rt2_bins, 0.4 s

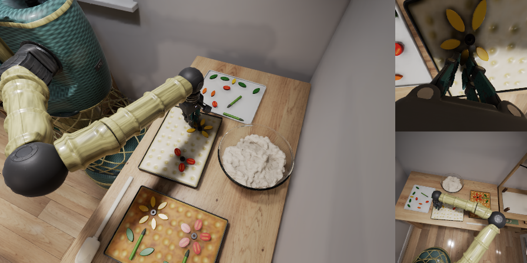R 657 -150 44, -7 6 -100, -61 -79 -1, 16. Camera 836 -698 802, -15 54 -83, 98 22 -4

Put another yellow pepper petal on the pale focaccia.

0 128 128 128 128 128 128 202
